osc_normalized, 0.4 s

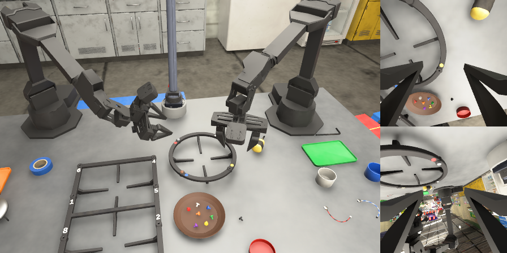R 225 -13 111, -33 77 -55, -94 -31 14, 66. L 307 196 90, 2 2 -100, 28 96 2, 66. Camera 862 51 620, -78 1 -63, 2 100 0

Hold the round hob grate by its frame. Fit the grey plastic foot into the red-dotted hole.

done
